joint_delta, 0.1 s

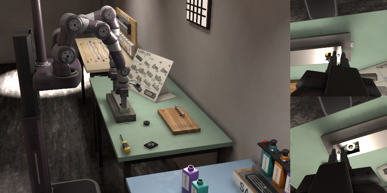R joints -16 18 77 64 5 20 -163, 383 -90 90, 1 3 -100, 10 99 3, 15. L joints 1 58 2 120 76 0 86, 384 195 92, -1 0 -100, 29 96 0, 15. Torso joints 851. Base. Camera 19 -2016 938, 23 90 -38, 97 -25 0

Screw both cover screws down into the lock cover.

R500508487511500493688492 L500509482510408499407492 B500500500
